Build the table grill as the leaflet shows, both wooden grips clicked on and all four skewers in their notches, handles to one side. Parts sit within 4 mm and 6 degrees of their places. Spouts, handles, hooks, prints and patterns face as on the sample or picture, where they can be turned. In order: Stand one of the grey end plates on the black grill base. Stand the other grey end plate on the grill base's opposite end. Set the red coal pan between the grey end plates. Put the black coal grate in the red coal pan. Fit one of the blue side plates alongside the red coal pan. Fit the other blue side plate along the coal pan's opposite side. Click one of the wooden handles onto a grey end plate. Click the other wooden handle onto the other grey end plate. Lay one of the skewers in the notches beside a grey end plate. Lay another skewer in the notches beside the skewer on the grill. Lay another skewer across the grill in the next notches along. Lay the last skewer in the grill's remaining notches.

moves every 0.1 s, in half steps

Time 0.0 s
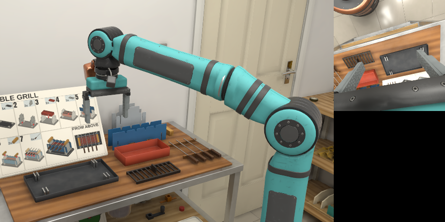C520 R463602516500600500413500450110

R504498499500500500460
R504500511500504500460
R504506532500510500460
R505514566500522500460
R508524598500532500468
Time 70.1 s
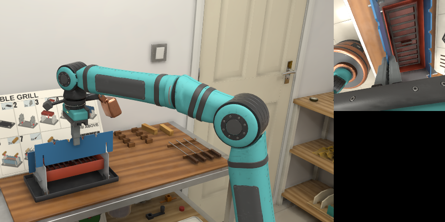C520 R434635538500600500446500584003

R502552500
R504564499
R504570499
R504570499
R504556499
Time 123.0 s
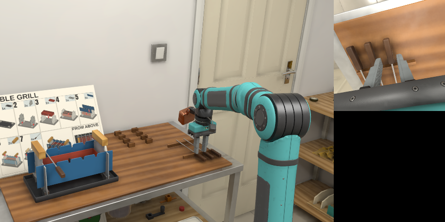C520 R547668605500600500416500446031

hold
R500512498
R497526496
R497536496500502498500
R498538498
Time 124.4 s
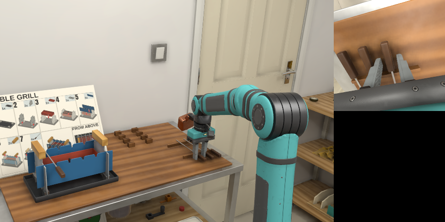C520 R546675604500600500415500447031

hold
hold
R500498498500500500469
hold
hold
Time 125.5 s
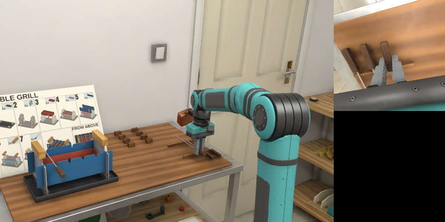C520 R544668603500600500415500447013

R428414447
R407430433
R392446422500498502500
R385454419
R385456417
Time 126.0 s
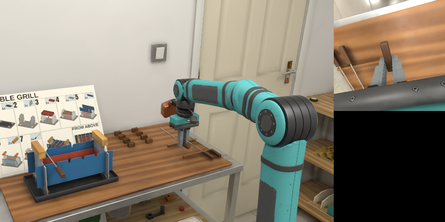C520 R525655590500600500416501446013

R385456417
R385458417
R385458417
R385458417
R385458417
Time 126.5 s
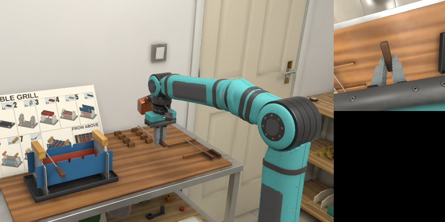C520 R502647574500600500416501446013

R385458417
R385458417
R385458417
R385458419
R385458419
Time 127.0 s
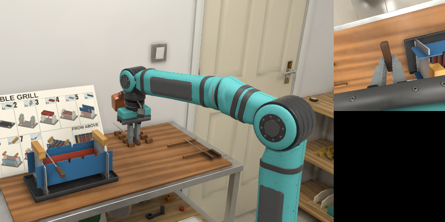C520 R478639558500600500416501446013

R385458419
R385458417
R387458417
R387456417
R387458419
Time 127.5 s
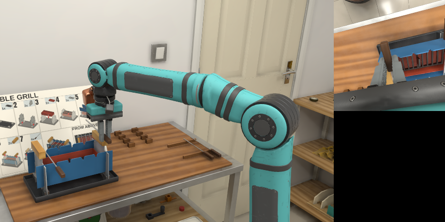C520 R455631541500600500416500446013

R387462419
R390470423
R407498433498498500500
R428532447
R456574466
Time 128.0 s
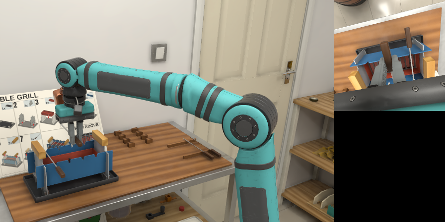C520 R435630528500600500416500445013

R478600482
R494600493
R502580498
R504546499
R504520499
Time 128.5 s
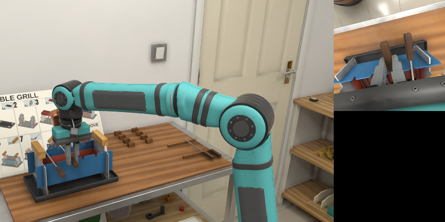C520 R433647526500600499416500446013

R502504500
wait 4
R504496499
R504496501
hold
hold
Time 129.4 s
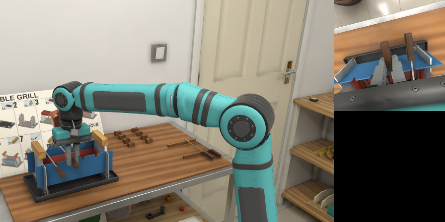C520 R433647527500600500416500446013

hold
R504510499
R506520499
R506530499
R504528499
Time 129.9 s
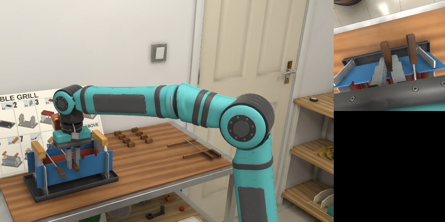C520 R434650527500600500416500446013

R504518499
R502508500
hold
hold
hold
R504498499500500500515
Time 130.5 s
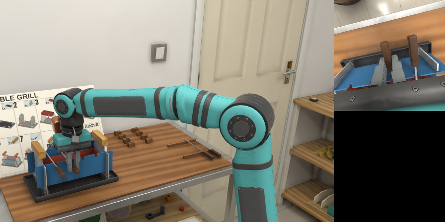C520 R434652527500600500416500446013

hold
hold
R502498500
R502486500
R502466500
R509440504
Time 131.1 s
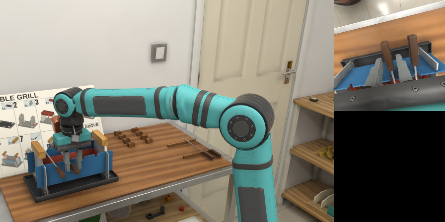C520 R434651527500600500416500446028

R518418510
R542420526
R569442545
R594472562500500500503
R609496572
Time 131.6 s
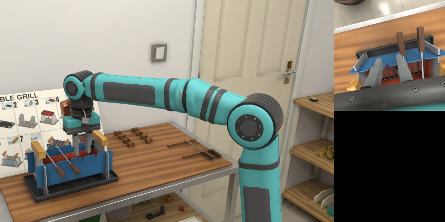C520 R442639533500600500416500446031

R616510576
R618516578502500500500
R619516580
R619516580
R620518579
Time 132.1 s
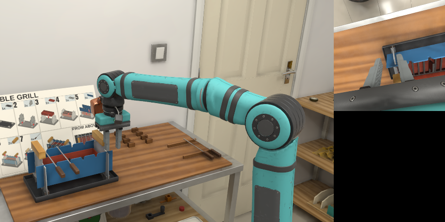C520 R466642549500600500416500446031

R620518579
R620518579
R619518580
R619518580
R619516580
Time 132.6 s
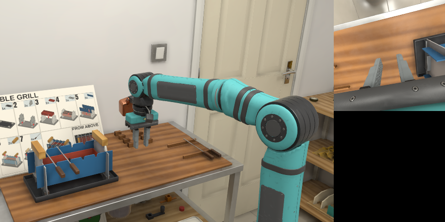C520 R489646565500600500416499446031

R618516578
R619518580
R619518580
R619518580502502498500
R619518580
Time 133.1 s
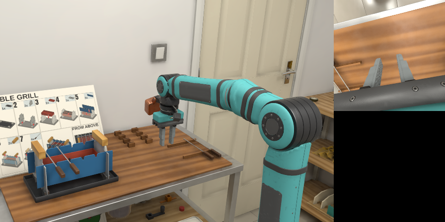C520 R513650581499600500416499446031

R619518580
R619518580
R616518578
R616520578
R617522580500500500500
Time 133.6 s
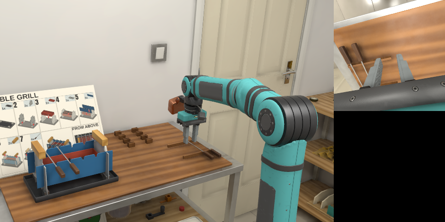C520 R537654597500600500416500446031

R609534574
R595552564
R569566547
R543566528
R519552512
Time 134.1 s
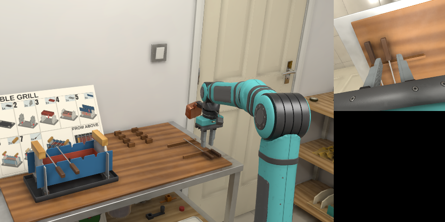C520 R554664609499600500416499446031

R507530503
hold
hold
hold
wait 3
R497498495
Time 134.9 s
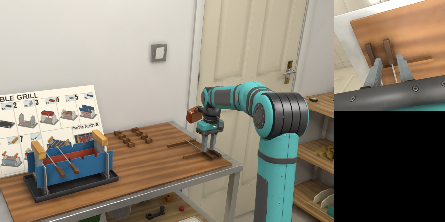C520 R555668610500600500416500446031

hold
hold
hold
hold
R498512500
R496526501
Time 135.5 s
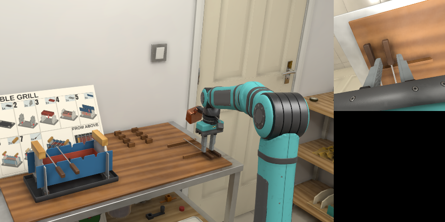C520 R555669609500600500416500446031

R496536501
R496536501
R498524498
hold
R500504498
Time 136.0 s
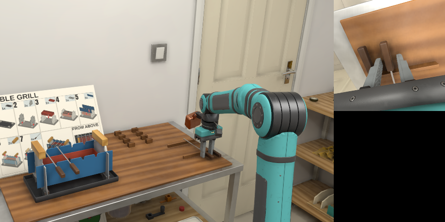C520 R554675610500600500416500446031

hold
hold
hold
R500496498500500500469
hold
hold
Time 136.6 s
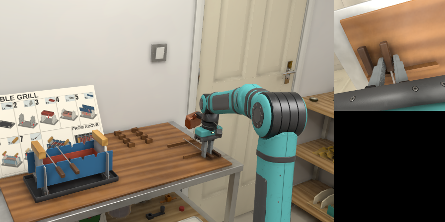C520 R554675610500600500416500446013

R500498498
R500486498
R500464498
R492434491
R478404482
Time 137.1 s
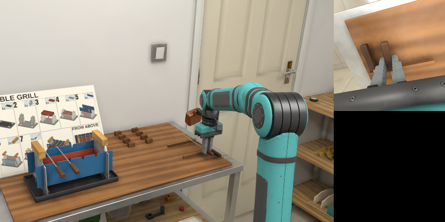C520 R554669609500600500416500446013

R454396465
R425410444
R402432428
R385450419
R381458416
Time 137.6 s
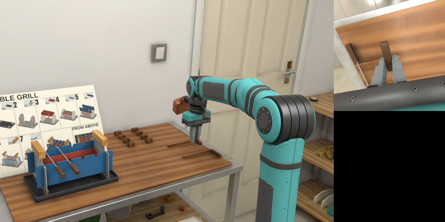C520 R537654598500600500416500446013

R380464414
R380464412
R380466412
R378466413
R378466413
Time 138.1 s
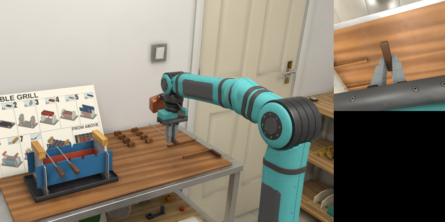C520 R513647581501600500416501446013

R378464413
R380464414
R380464414
R380466414
R378466415
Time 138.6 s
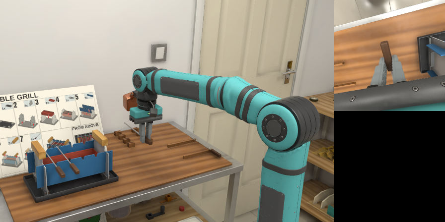C520 R488640564500600500416501446013

R378466413
R380464414500498502500
R380464414
R380464414
R378466415
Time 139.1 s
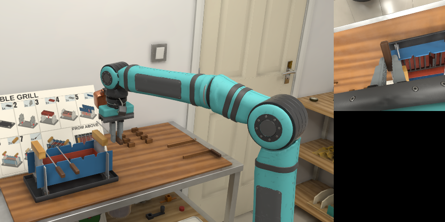C520 R464634547500600501416501446013

R383474416
R390488421
R411520435
R438560456
R466584474
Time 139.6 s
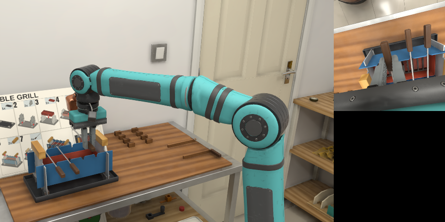C520 R444637534500600501416501445013

R485584489
R497560495
R502534498500500500500
hold
hold
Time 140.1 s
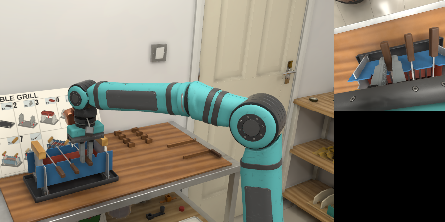C520 R443647533500600500416500446013

hold
hold
R502496500
hold
R504496501
hold
R504496501
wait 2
R504508501
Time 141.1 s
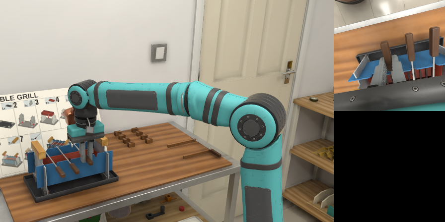C520 R443647533500600500416500446013

R506520501500498500500
R506528501
R504526499
R502518500
R502508500
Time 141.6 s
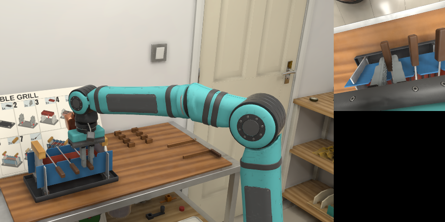C520 R444652533501600500417501445013

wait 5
R504500499
hold
hold
hold
R502500500500500500515
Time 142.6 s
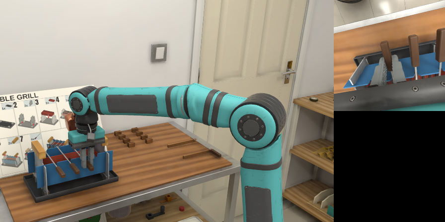C520 R444652533500600501417500445013

hold
hold
hold
R504492499
R504474499
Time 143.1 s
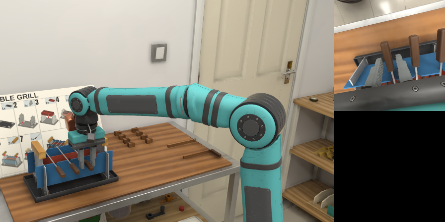C520 R444652533500600500417500445028

R506450501
R518426509
R535416521
R564434542
R592462561500502500503
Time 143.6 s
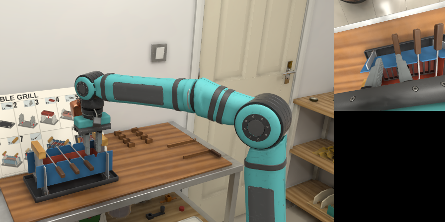C520 R450639537500600500417500445028

R611492575
R621508581
R625516582500500500500
R625518582
R625520582
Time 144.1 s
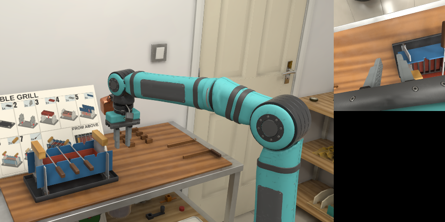C520 R474641554500600500416500445031

R626520584
R626520584
R626520584
R626518584
R626520584
